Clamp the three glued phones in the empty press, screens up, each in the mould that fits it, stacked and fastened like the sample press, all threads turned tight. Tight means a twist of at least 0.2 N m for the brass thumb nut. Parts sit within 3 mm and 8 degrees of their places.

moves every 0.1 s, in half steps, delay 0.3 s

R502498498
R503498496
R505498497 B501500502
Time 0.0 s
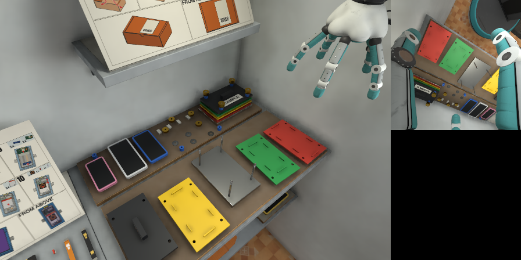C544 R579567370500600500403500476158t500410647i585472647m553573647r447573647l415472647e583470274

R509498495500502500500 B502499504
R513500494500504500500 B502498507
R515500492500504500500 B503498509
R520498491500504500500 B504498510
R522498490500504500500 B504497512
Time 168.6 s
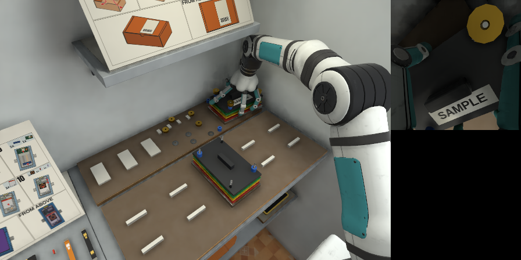C544 R544645445489598515554519418120t500429646i606468636m524562646r465557647l390464632e570559338

Rt500496501i502498498m514503501r493506500l499501499
R499496497t500492501i503497497m517503501r491507500l500501501
Rt500489500i501497498m515504501r491508500l498501498
Ri500498499m511502500r494505500l497500497
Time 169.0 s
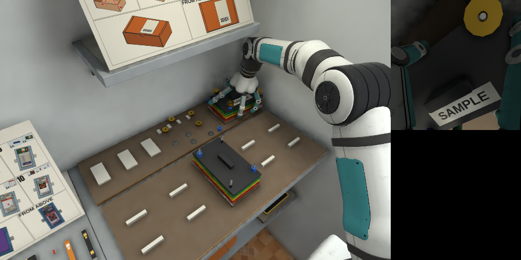C544 R544645445489598517553520417128t500427646i608468634m527566645r461560647l389463631e570558337

R499496502t500497500i501498499m506500500r498502500
Ri504497496r500499500
R498498499m501499500
R498496499502500501500i505498495
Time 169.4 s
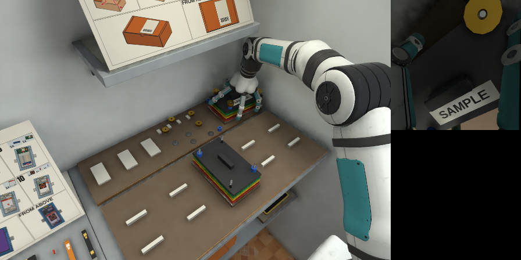C544 R544645444489598517552520417153t500415646i609465633m547570647r450569647l389464630e570558337

R502490497507500504500i502500498
R504486493514500508500
R506482490517500510500
R506482490515500509500i503500498
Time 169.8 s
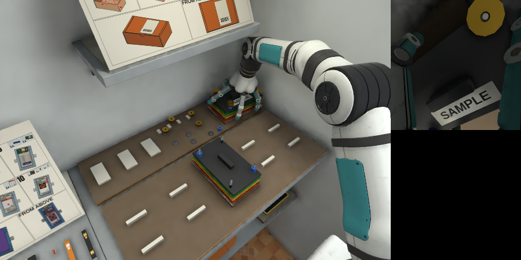C544 R543645445489598518552521417152t500416647i612463630m549568647r451568647l387463629e570558337

R510480487515500509500i503499497
R514478481514500508500i502499498
R518474471514500508500
R519470465513500510500
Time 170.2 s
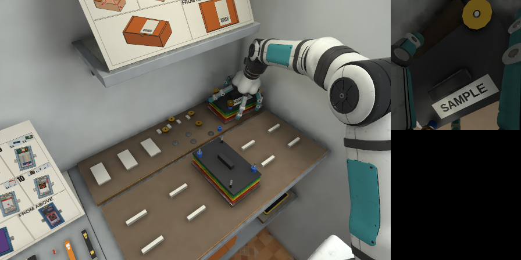C544 R544641444482594529550534421152t500416647i612464630m549568647r450568647l387463629e573551328

R519462462509500508500
R513458463
R506460471
R502468478500500500500
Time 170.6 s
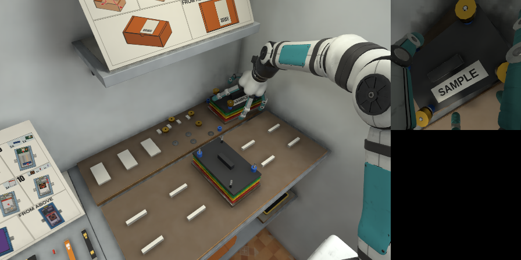C544 R547636439476590537548544424152t500416647i613463629m549568647r450568647l387463629e576545320

R501482487
R501492494
hold
hold
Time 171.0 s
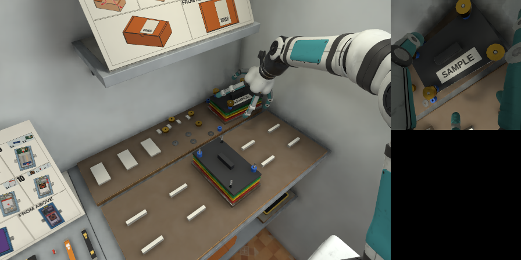C544 R549628432475588539547547425152t500416647i613463629m549568647r450568647l387463629e578541312

R503494488504482493500t500504500m499497500r502498500
R502490478508466484500t500507500m496495500r504495500
R502488471508458479500t500510500m495492500r506492500
R500488469508454479500t500510500m494492500r506491500
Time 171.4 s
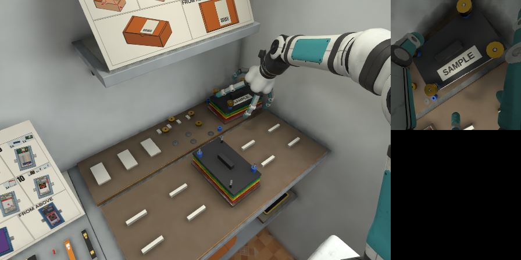C544 R549628432475589539549547426152t500416647i613463629m549568647r451568647l387463629e578540311

R502488471508454479500t500507500m494491500r506491500
R502488471510454480500t500505500m493491500r506491500
R499490471508454479500t500505500m493491500r507491500
R497490475508454479500t500506500m493491500r507491500
